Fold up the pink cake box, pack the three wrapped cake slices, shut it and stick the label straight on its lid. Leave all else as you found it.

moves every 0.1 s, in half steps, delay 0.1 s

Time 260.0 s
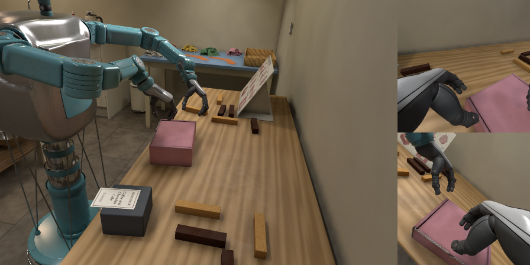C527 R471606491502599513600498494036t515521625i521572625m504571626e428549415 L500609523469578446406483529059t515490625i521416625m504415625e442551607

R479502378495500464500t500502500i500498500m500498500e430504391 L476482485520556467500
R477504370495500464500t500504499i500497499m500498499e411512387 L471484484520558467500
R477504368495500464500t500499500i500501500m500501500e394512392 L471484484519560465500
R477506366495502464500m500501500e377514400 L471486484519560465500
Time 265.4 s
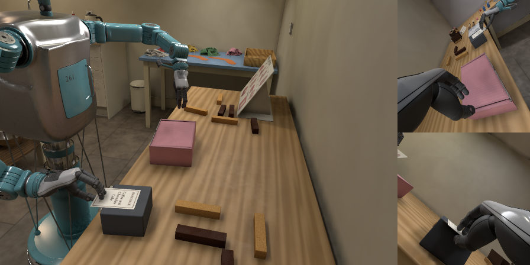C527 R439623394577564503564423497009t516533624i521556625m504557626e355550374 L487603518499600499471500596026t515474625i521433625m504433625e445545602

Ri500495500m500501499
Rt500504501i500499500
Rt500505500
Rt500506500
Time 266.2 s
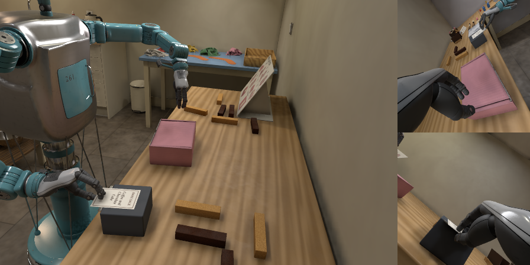C527 R439623394577564503564423497004t515537624i521554626m504557624e355550374 L487603518499600499471500596026t515474625i521433625m504433625e445545602

R506478499m500498500
R504468499t500507498
R502460500t500507498i499492497
R500450500t500508498m500499500 L498500500
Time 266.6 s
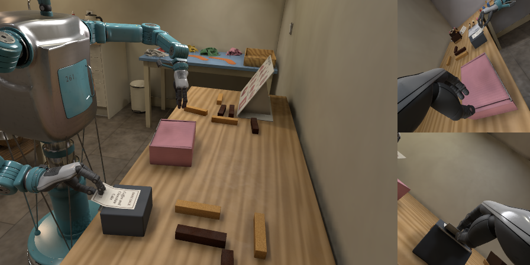C527 R440616393577564503564423497000t515540623i522551625m504555624e351547374 L487603518499600499471500596026t515474625i521433625m504433625e445545602

R500440500t501508498i498492497
R504430501t501509497m500497498 L496504499
R513424504t502510497i499492497m500496498 L495508497
R535430521500500502500t502511496i499490496 L495508497502500498500
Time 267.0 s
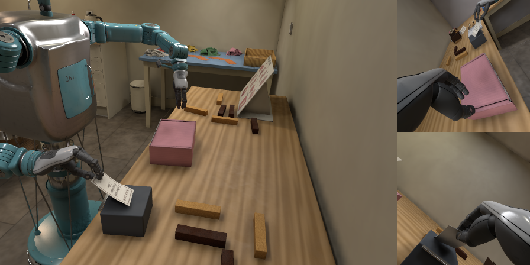C527 R441602394577564502564423497000t514541623i521551625m504555624e341540376 L486603518499600499471500596026t515474625i521433625m504433625e445546602

R557444542500502502500t502512496 L496508499
R576466564501502504500
R586486577501502506500
R587496585503504506500
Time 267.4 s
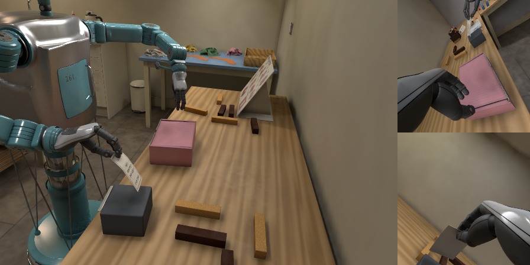C527 R456594406575567502567425495000t514541624i520551625m504555624e350544374 L485604518500600500471500596026t515474625i521433625m504433625e445546602

R581498589503504504500i500489495m501496498
R570496597501504506500e618540507
R557496605501504506500e622534519 Le500494500
R542496613501504506500e622532531
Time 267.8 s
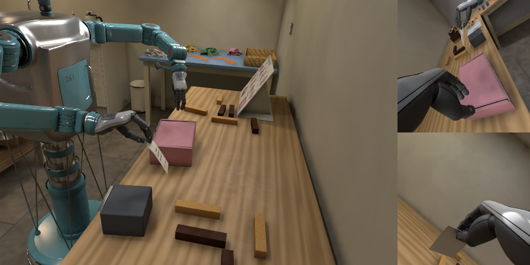C527 R471593427572569501569428492000t515541624i522550625m504555624e375553375 L485605518500600500471500596026t515474625i521433625m504433625e445546602

R531498617501504506500e619536544
R523498618501504506500e617536556
R521498620503502506500e613534569
R521496620503502504500e609532581
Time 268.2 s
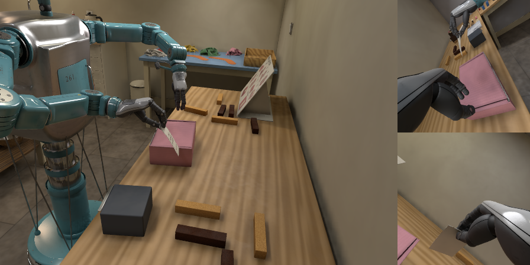C527 R477593452569573500572432490000t515541624i522550625m504555624e400561387 L486604518500600500471500596026t515474625i521433625m504433625e445545602

R521496620501502504500e602530594
R521496618501502504500e589526602
R520496612503504504500e575522602
R513498591503502504500t503512495i498491496m500495497e553516585
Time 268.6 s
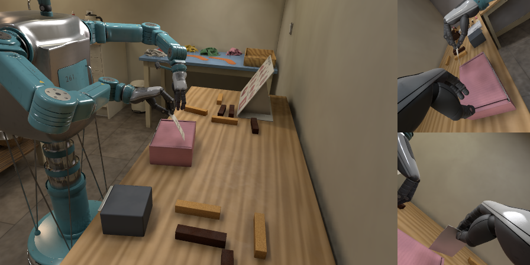C527 R481592477567575499574434487000t515541624i522550625m504555624e420566408 L486604518500600500471500596026t515474625i521433625m504433625e445545602

R509498563501500504500e533510560
R505498532500500502500e517504532
R501500510
hold
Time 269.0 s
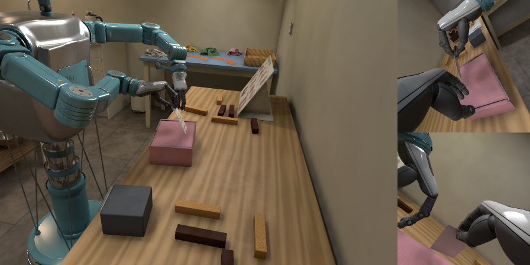C527 R482592486565576499575435487000t515541623i520550625m504554623e424568416 L485604518500600500471500596026t515474625i521433625m504433625e445545602

hold
R506506499508500499500
R512512496518502497500 L500500500
R511520494518502497500
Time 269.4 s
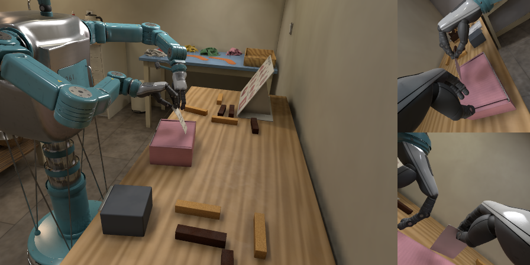C527 R484593485566575503574435482000t515541623i520550625m504554623e423569415 L485604518500600500471500596026t515474625i521433625m504433625e445545602

R509526495514502500500
R504530499508500501500
R498534500504500499500e492514501
R486536502502500502500e492514501
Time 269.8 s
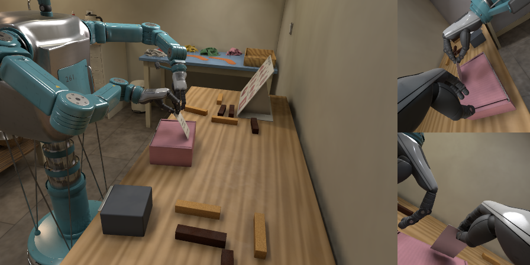C527 R485599485566575508574437477000t515540623i520551625m504554623e421573415 L485604518500600500471500596026t515474625i521433625m504433625e445545602

R476538501501500504500e492516501
R472536502499500504500i500490496m500496499
R474536502499500506500m500497499
R476536501501500508500
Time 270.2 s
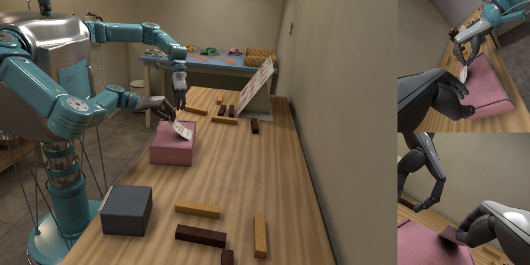C527 R479607486564577508576439478000t515540624i521549625m504553623e419577415 L485604518500600500471500596026t515474625i521433625m504433625e445545602

R480534501501500510500
R484532500502500512500i499492497
R490526501500500514500
R494516501499500510500
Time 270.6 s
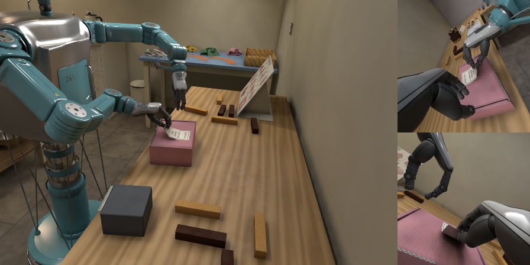C527 R475614486557582508581446477000t515540624i522549625m504553623e417580415 L485604518500600500471500596026t515474625i521433625m504433625e445545602

hold
hold
hold
L505506475
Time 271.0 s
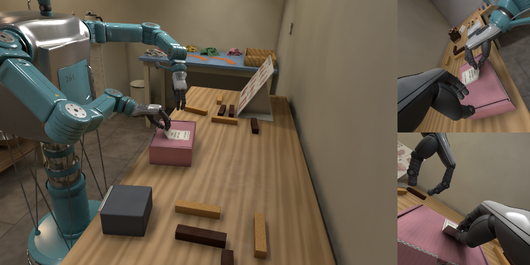C527 R475615486556583508582447477000t515540624i522549625m504553623e417580415 L485604518500600500471500596026t515474625i521433625m504433625e445545602

L511512448
L516516425
L518518417
L520520414e524510414
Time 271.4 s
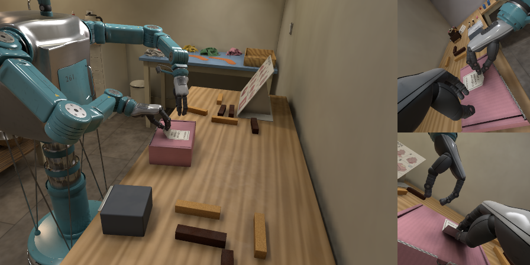C527 R475615486555583508582447477000t515540624i522549625m504553623e417580415 L489608504500600500472500596026t515474625i521433625m504433625e450548589

L520520414e518510413
L519524419e512516413
L514528431
L510536458
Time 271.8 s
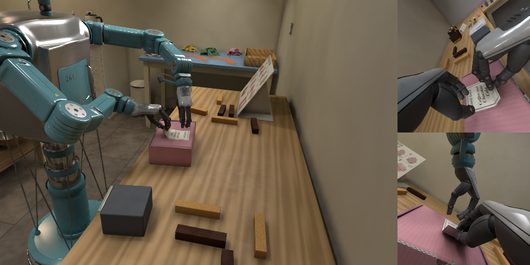C527 R475615486555583508582447477000t515540624i522549625m504553623e417580415 L492613487500600500472499596026t515474625i521433625m504433625e453551571

L504540483
L500534498
L500524502
L500514502
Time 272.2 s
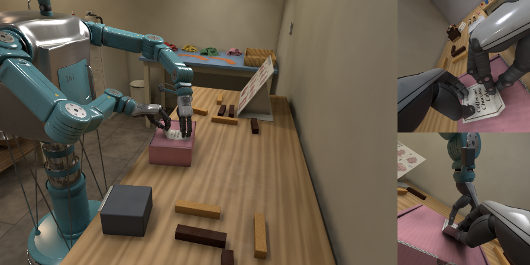C527 R475615486556583508582447477000t515540624i522549625m504553623e417580415 L493619484500600500471500596026t515474625i521433625m504433625e452555568

hold
Lm500499500
Lt500499499
Rt502510497i498494498 Li500499500
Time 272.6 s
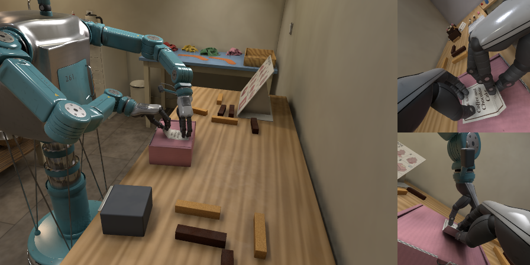C527 R475615486556583508582447477000t515540624i522549625m504553623e417580415 L493619484500600500471500596026t515474625i521433625m504433625e452555568

Rt500503499i499498499m500499499
Rt500499500i500501500m500501500
Rt500499500i501503500m500502500
Rt501499499i501504500m500503500 Lt500495499i500502499m500501500
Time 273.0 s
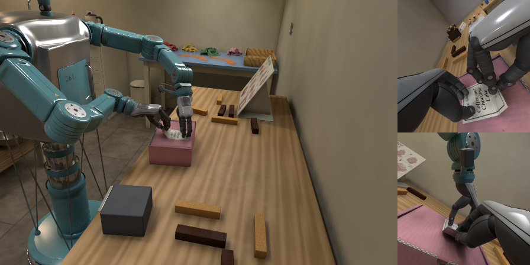C527 R475615486556583508582447477000t515537624i521548625m504554623e417580415 L493619484500600499471501596026t515475624i521433625m504433625e452555568

Rt501499499i501507501m500503500 Lt501490498i500505499m500502500
Rt501495500i501511501m500506501 Lt501487497i500508498m500503499
R502500500t500488500i501518498m500512501 Lt501489498
Rt500483500i500520499m500513501 Lt500495499
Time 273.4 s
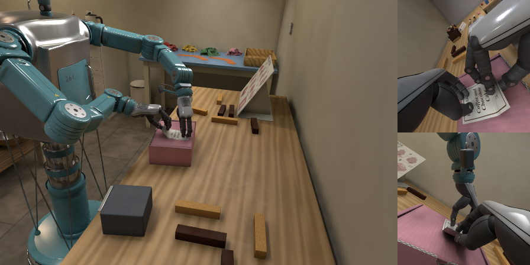C527 R475615486555583508582447477011t515532624i522556626m504561624e417580415 L493619484501600499472501596011t516464622i521440623m504435623e452556568

Rt500484500i499514500m500509501 Lt499510502i500492502m500497502
Rt501487500 Lt499511503m500496503
L501508504t499513503i500490503
Lt499510502i500491502m500494503
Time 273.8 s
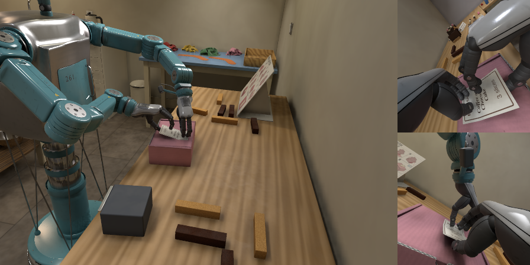C527 R475615486556583508582447477036t515519624i521570626m504569625e417580415 L493619484500600499471501596019t516469623i521435625m504435624e452555568

R488496502t501497500e504496499 Lt499510502
R480492501t500506501e502496498 Lt499508501i500493501m500494502
R476486499t500508501e500498498 Li500495501
R470482502e498500498 Li500496501
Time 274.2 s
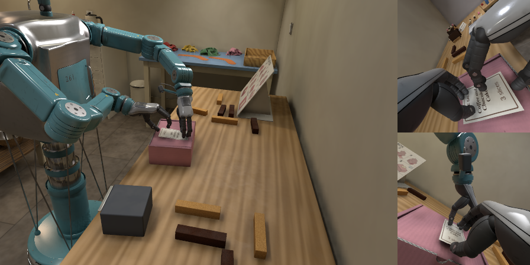C527 R471613486556583508582447477035t515520624i521570626m504570625e418579415 L493619484501600499471501596028t515476624i521431625m504434625e452555568

R468478503e500500498 Lt499504501i500497501m500495502
R470478500
R482486499 Lt499501501i500498501m499495502
hold
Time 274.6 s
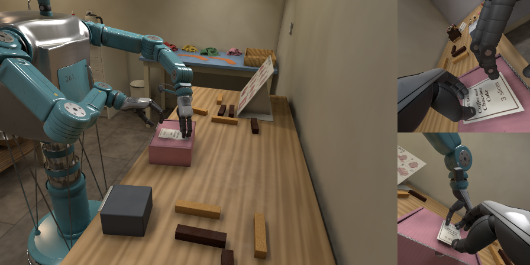C527 R465609486556583508582447477032t516523625i521570626m504570625e417579414 L493619484501600499471501596030t515477625i521431626m504433625e452555568

Lt499500500i500499500
hold
Lt499499499
Li501500500
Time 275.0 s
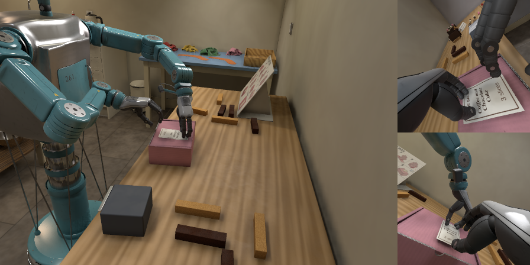C527 R465609486556583508582447477032t516523625i521570626m504570625e417579414 L493619484501600500471501596030t515477625i521431626m504432625e452555568

R504502501 Lt500498499m500496501
Lt500497500i500501500
Lt500497500
Lt500497500
Li500502500
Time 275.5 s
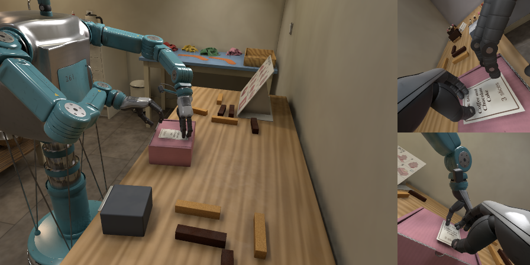C527 R465609486556583508582447477032t516523625i521570626m504570625e417579415 L493619484501600499471501596029t514475625i521431626m504432625e452555568

Lt500497500m501497502
R506500487500498500500 L499510504i500503500
R513496464500496500500 L499504504m501498502
R518494439500492500500e472466431 L496498503t500498500
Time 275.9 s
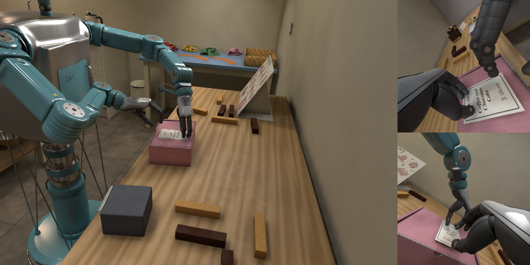C527 R467609483555583509582447478032t516523625i521570626m504570625e416578411 L493618484501600499471501596026t515473625i521433626m505431626e452555568

R521492422500490500500e460454417 L492490501t501500500m500499501
R525490409500488500500e445446409 L484488502t500501500i500499500
R528488399500486500500e428440407 L472492502m499502499
R529488391500484500500e417440413 L464498503
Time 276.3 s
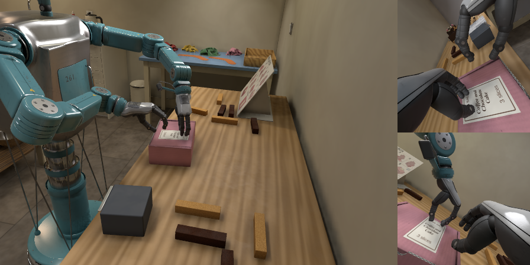C527 R472607465554583514584447486032t516523625i521570626m504570625e405567392 L490617485500600500471500596026t515473625i521433626m504430627e452553571

R532488386500484500500e412442424 L462500503t500501500m500502499
R533488388502486502500e419450443 L470508502
R529486393502486500500e427456458 L484514500m500501499
R524490410500488500500 L494518501
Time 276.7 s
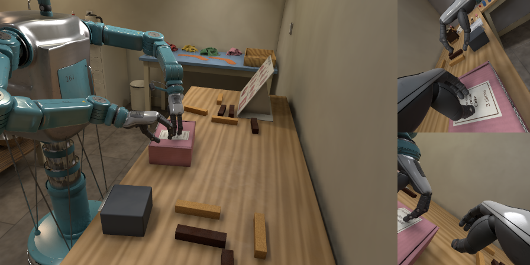C527 R479604441553583520585447495032t516523625i521570626m504570625e387556379 L484618485500600500471500596026t515474625i521433626m504432626e452552573

R519494435500490500500 L500516500
R513496462500494500500 L494504501
R506498483 L480492503i500499500e501484508
L466486505e502478514
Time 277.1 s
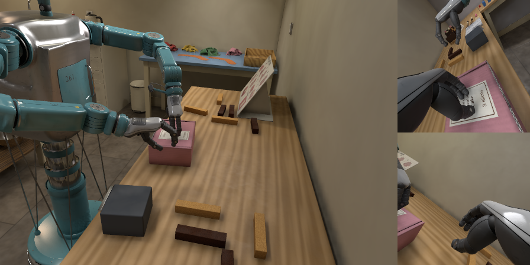C527 R481603431551583522585448499032t516523625i521570626m504570625e382553377 L482619485500600500471500596026t515474625i521433626m504433625e452552574

L458490502e500484516
L464506501e499496510
L480518501
L492520501
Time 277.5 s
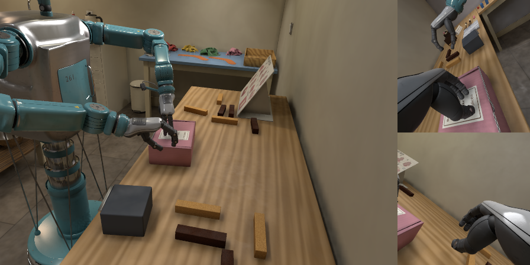C527 R481603431551583522585448499032t516523625i521570626m504570625e382553377 L475619486500600500471500596026t515474625i521432626m504433625e452550576

hold
hold
hold
Rt500495500i500505500m500506501 L498480502t501506500i500494500m500493501
Rt500489500i500511500m500512501 L499452510t501513500i500487500m500486501
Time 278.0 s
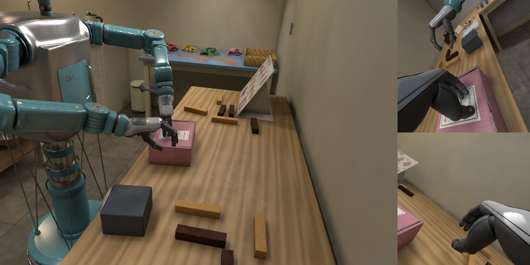C527 R481603431551583522585447499032t516523625i521570626m504570625e382553377 L474619486500600500471500596026t515474625i521432625m504433625e452550577

R500498500t500486500i500514500m500515500 L506438542t500517500i500483500m500483500
R500496500 L509446579e486464575
R500494502 L511456606
R500492502 L511462618
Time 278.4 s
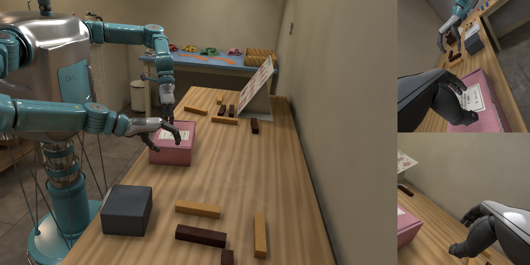C527 R481602431551583522585447499060t515510625i521584626m504585625e382553377 L476607497501600500471500596059t515490625i521416626m504416625e449543591

R500492500 L511464620
R500494500 L512466613
R500496500 L509474592e459488568
R500496500 L505480566
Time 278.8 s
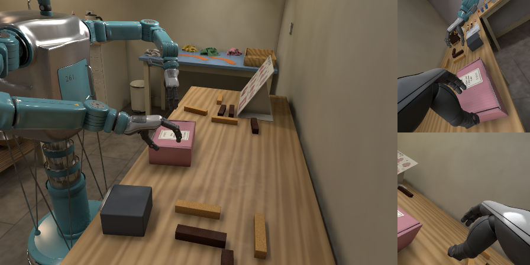C527 R481601432551583522585447499061t515509625i521585626m504585625e382552377 L478600522500600500471501596062t515492625i521415626m504415625e440541610

L505490534
hold
L500500500
hold
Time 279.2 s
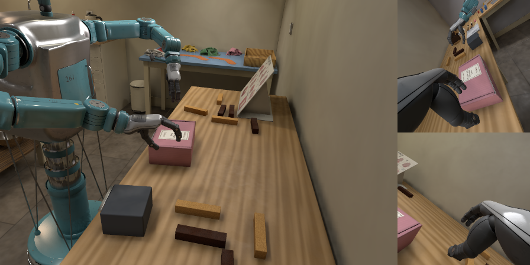C527 R481600431551583522585447499062t515509625i521585626m504585625e382552377 L479598528500600500471500596062t515492625i521415626m504415625e438541613

hold
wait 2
R498500500
hold
hold
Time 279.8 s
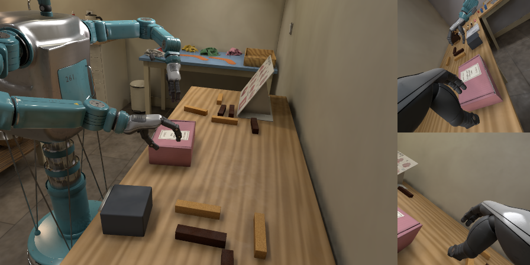C527 R481600432551583522585447499062t515509625i521585626m504585625e382552377 L478598528500600500471500596062t515492625i521415626m504415625e438540613

hold
hold
hold
hold
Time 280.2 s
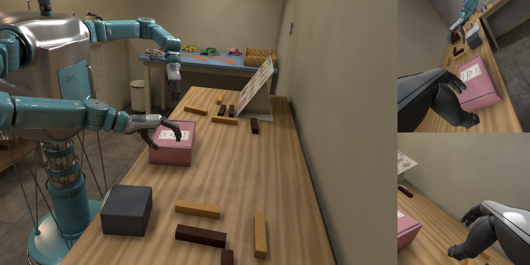C527 R481600432551583522585448499062t515509625i521585626m504585625e382552377 L478598528500600500471500596062t515492625i521415626m504415625e438540613

hold
hold
hold
hold
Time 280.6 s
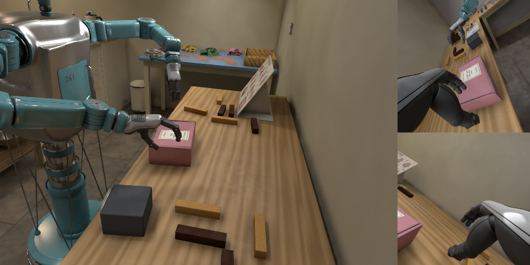C527 R481600432551583522585448499062t515509625i521585626m504585625e382552377 L478598528500600500471500596062t515492625i521415626m504415625e438540613

done
